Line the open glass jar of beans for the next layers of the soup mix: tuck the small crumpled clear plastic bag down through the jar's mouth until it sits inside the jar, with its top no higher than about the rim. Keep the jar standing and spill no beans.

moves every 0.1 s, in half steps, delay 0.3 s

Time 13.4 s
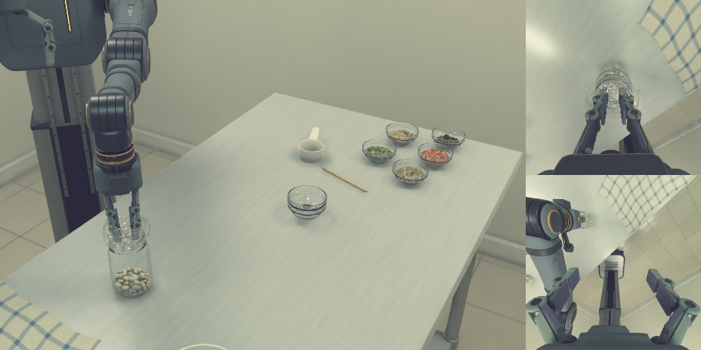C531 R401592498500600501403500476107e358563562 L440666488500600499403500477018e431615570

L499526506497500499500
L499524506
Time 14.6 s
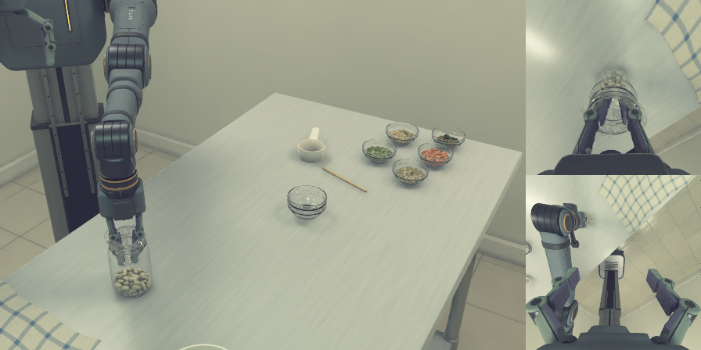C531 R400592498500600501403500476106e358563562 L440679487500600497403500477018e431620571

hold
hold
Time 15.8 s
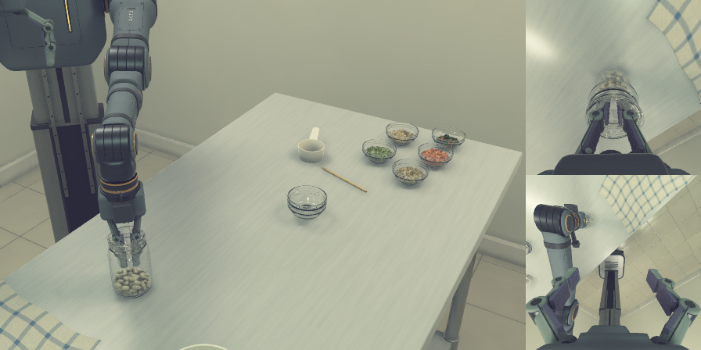C531 R401592498500600501403500476106e358563562 L440680487500600497403500477009e431620571

L498462511502500499500
L498460508
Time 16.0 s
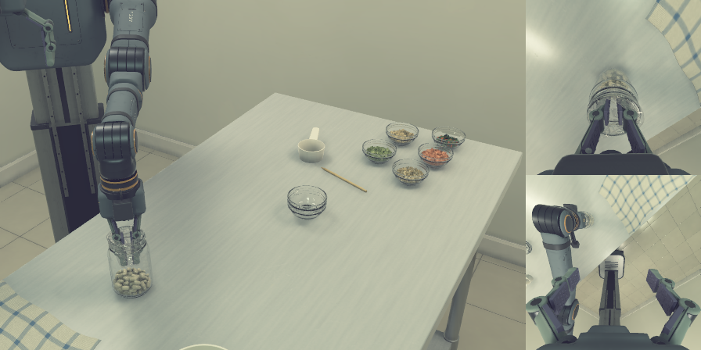C531 R401592498500600501403500476106e358563562 L440678488501600496403500477009e431621571

L497458507503500501500
L498458504503500501500
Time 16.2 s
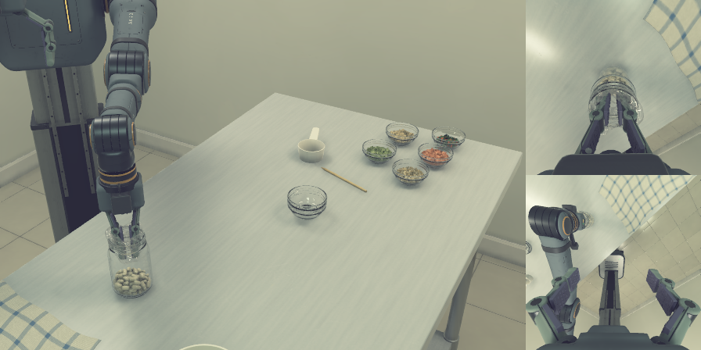C531 R401592498500600501403500476106e358563562 L440675488501600496402500478009e430624572

L498460504506500501500
L499464506
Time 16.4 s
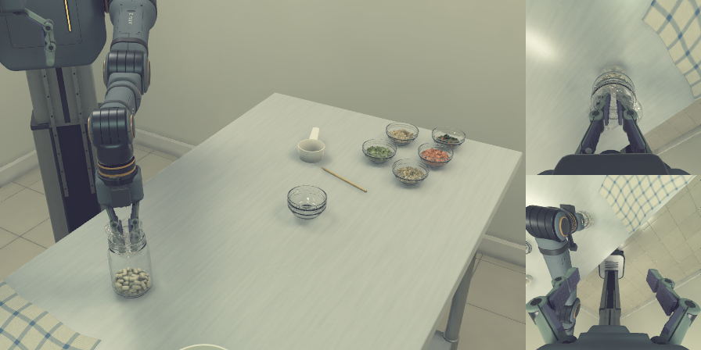C531 R401592498500600501403500476106e358563562 L440671489501600497403501478009e430622572

hold
L498488508
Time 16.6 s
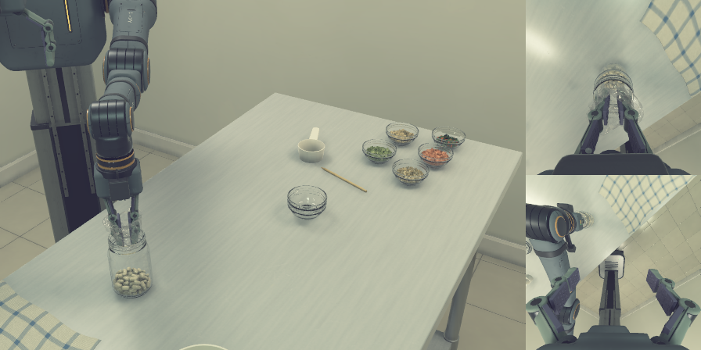C531 R401592498500600501403500476106e358563562 L440668489501600497402500478012e430621571

L497496507
hold
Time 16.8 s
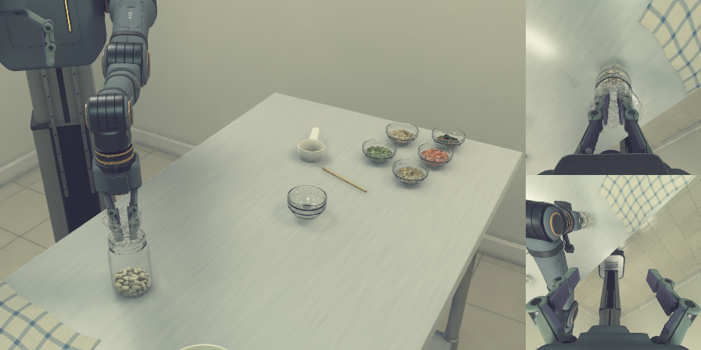C531 R401592498500600501403500476106e358563562 L440665488501600499403501478012e431617570

hold
hold
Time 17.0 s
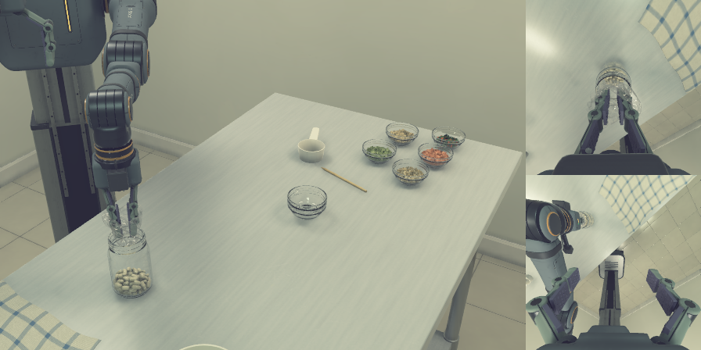C531 R401592498500600501403500476106e358563562 L440664489501600499403500478012e431617570

hold
L498496508
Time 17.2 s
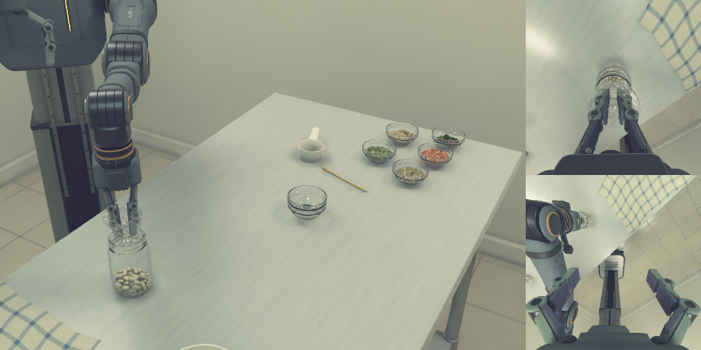C531 R401592498500600501403500476106e358563562 L440664489501600499403500478012e431617570

L497496509
L497496509
hold
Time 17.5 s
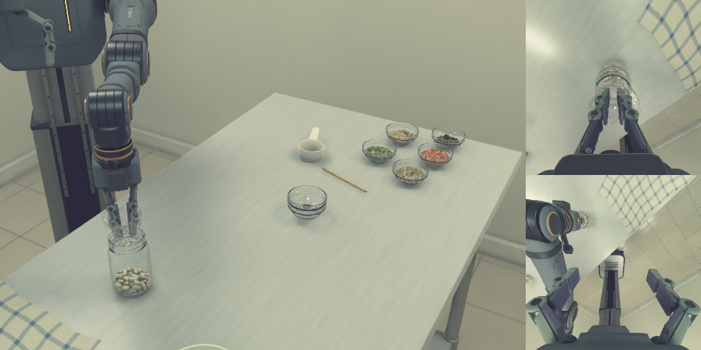C531 R401592498500600501403500476106e358563562 L440664489501600499403500478012e431617570

hold
hold
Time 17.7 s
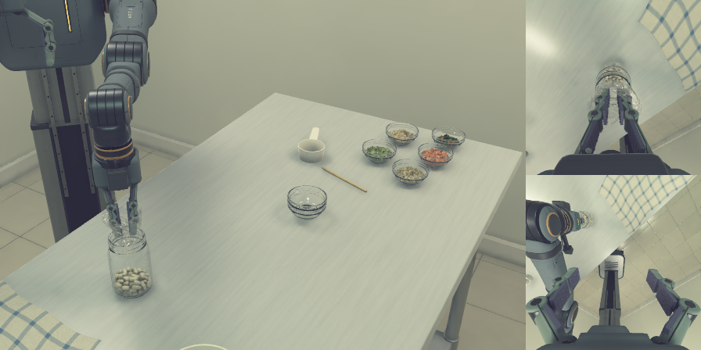C531 R401592498500600501403500476106e358563562 L440664489501600499403500478012e430618570

L497498507497500499508
L497500507494500499500
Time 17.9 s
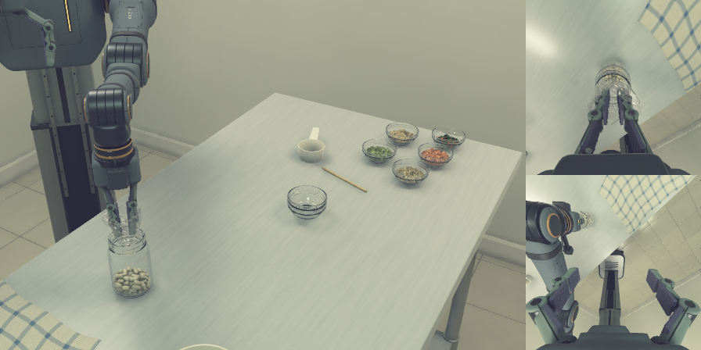C531 R401592498500600501403500476106e358563562 L440664489501600499403500478012e430618570

L497502507493500497500
L499504506493500497500
L499508506
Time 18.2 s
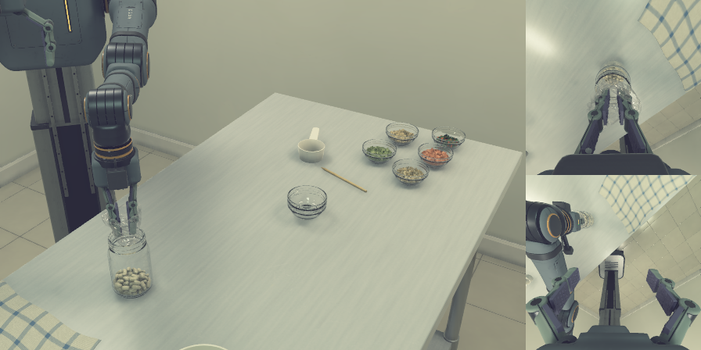C531 R401592498500600501403500476106e358563562 L440664489501600499403500478012e430620571

L499512506
L499518506
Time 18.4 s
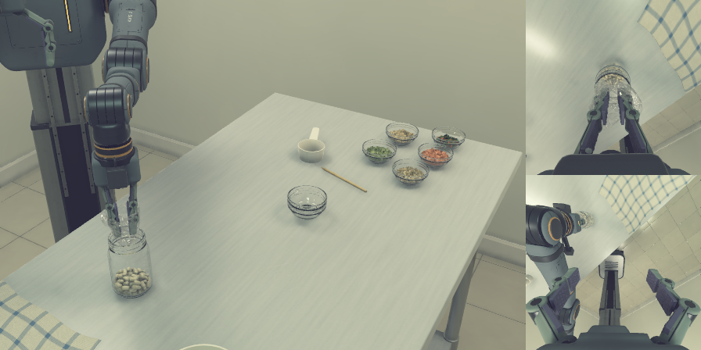C531 R401592498500600501403500476106e358563562 L439664489501600497403500478018e430622571

L499520503
L499522503
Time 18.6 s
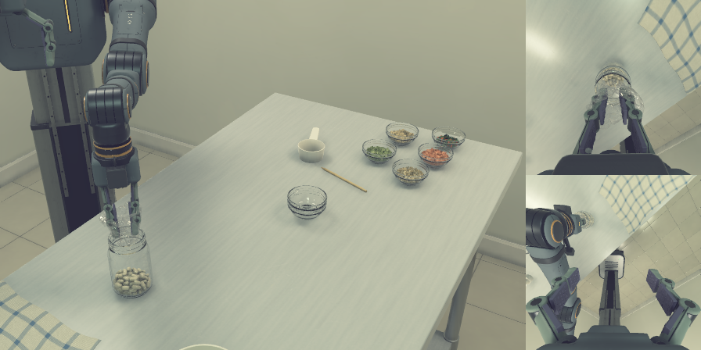C531 R401592498500600501403500476107e358563562 L439665489502600495403501478020e429624572

L499522503
L498522504
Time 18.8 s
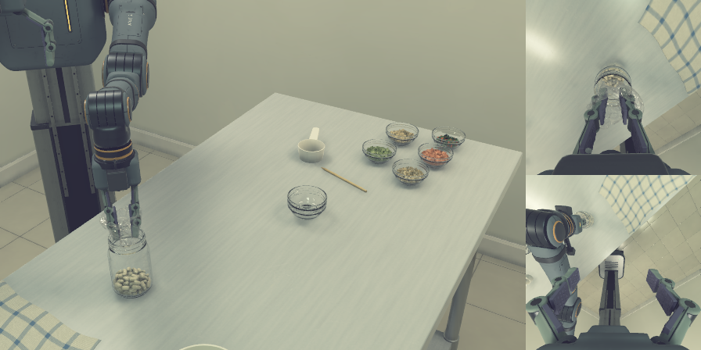C531 R401592498500600501403500476106e358563562 L439666490502600495403501478020e429625572

L498522504
L499518503
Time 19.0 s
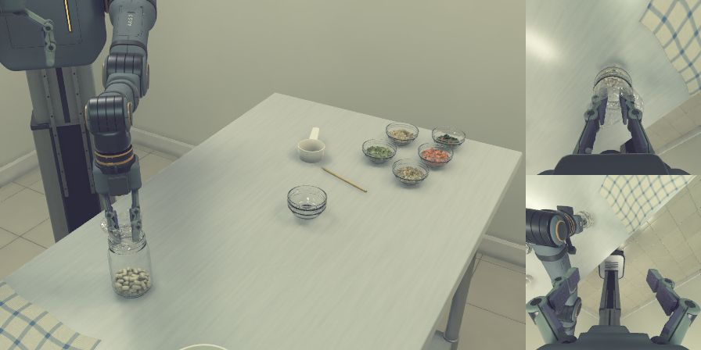C531 R401592498500600501403500476106e358563562 L440669489502600495403501478020e429625573

L499516503
hold
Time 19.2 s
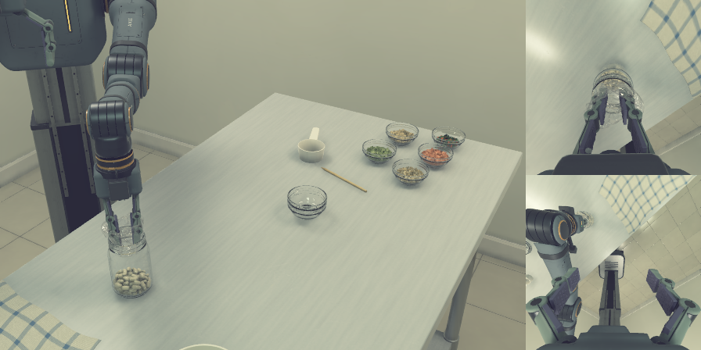C531 R401592498500600501403500476106e358563562 L440671489502600495403501478020e429626573

hold
hold
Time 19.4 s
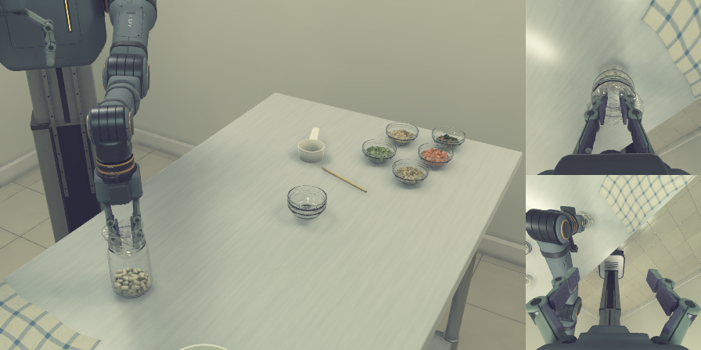C531 R401592498500600501403500476106e358563562 L440673489502600495403501478020e429626573

hold
hold
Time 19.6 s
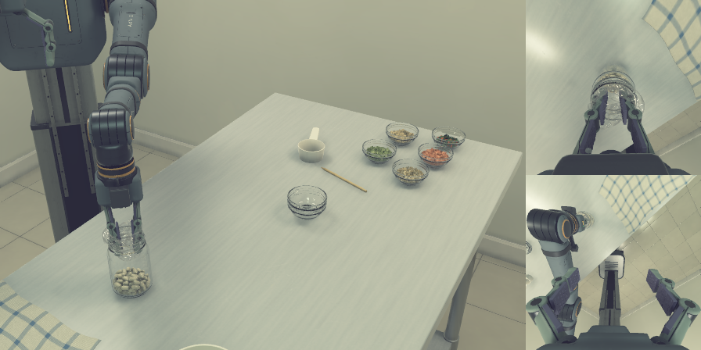C531 R401592498500600501403500476106e358563562 L440674489502600495403501478020e429626573

hold
L498502504498500501500
L499504503
L499506503
L499506503
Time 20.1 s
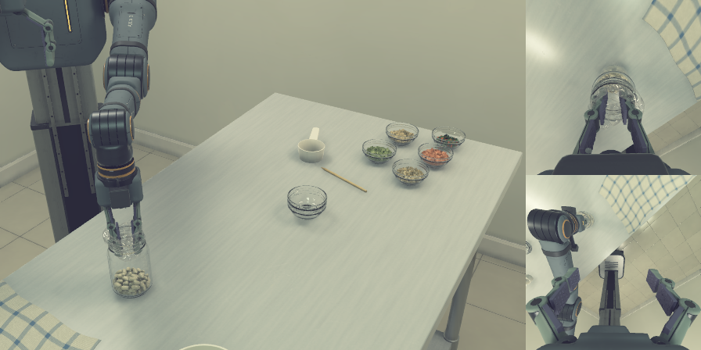C531 R401592498500600501403500476106e358563562 L440674489502600495403501478020e429626573

L499506503
L498506501
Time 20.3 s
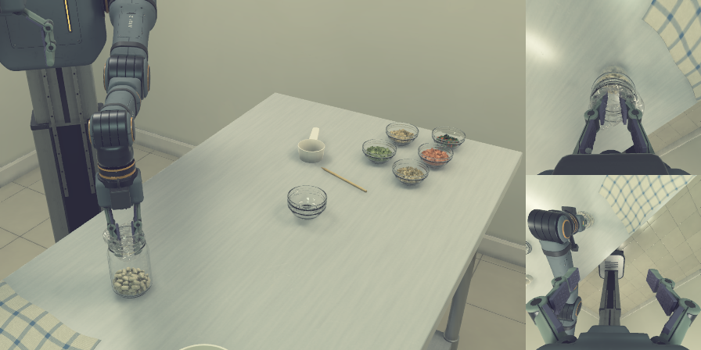C531 R401592498500600501403500476106e358563562 L440675489501600495403500478020e429626573

hold
L499500503
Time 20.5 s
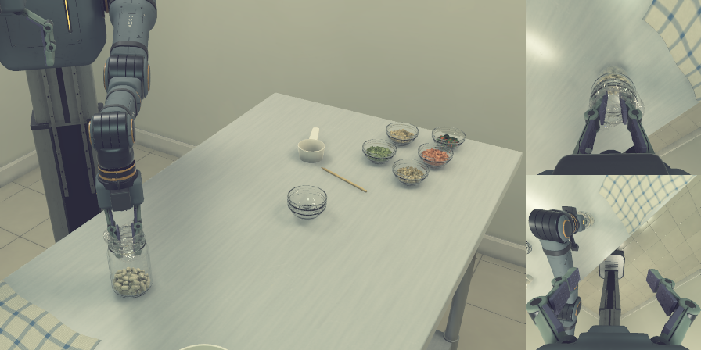C531 R401592498500600501403500476106e358563562 L440676489501600495403500478020e430626573

hold
hold
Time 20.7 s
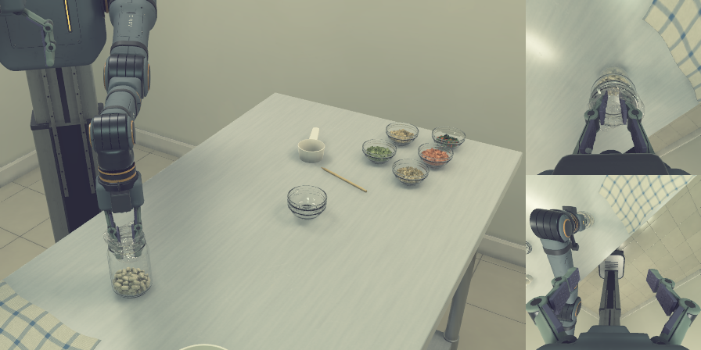C531 R401592498500600501403500476106e358563562 L440676488501600495403500478020e430626573

L499500506
L499502506
L499504506
L498504504
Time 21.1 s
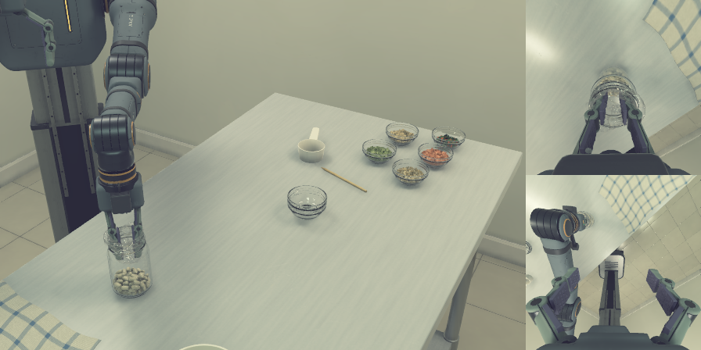C531 R401592498500600501403500476106e358563562 L440677488501600495403500478020e430626573

L498504504
L498502504498500501490
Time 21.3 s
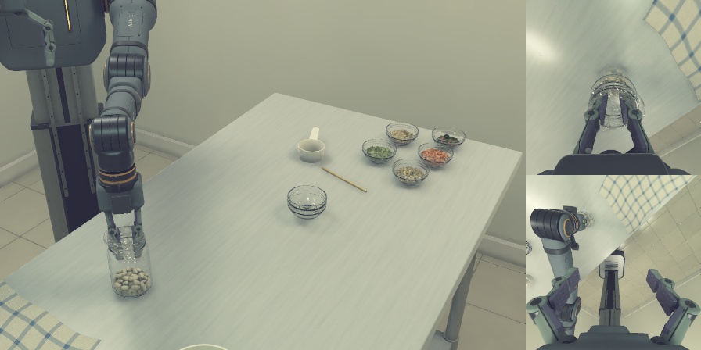C531 R401592498500600501403500476106e358563562 L440677488501600495403500478020e430626573

L499500506498500501490
L499500506500500500490
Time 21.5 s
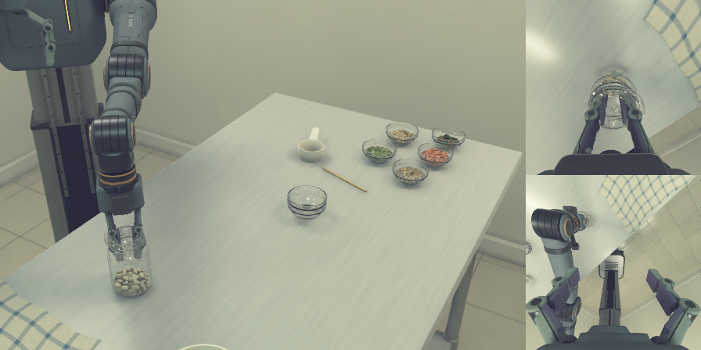C531 R401592498500600501403500476106e358563562 L440677488501600495403500478020e430626573

hold
hold
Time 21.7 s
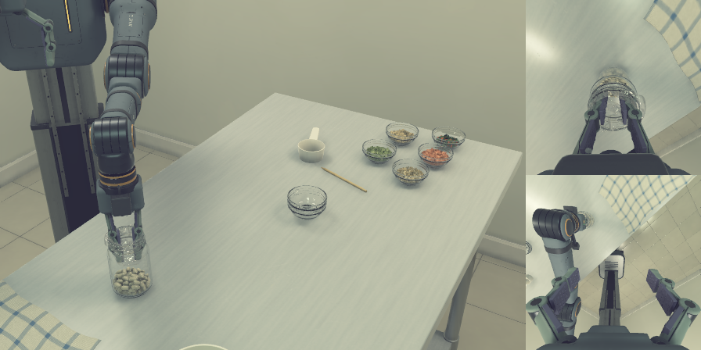C531 R401592498500600501403500476106e358563562 L440678488501600494403500478020e430626573

L498498504
hold
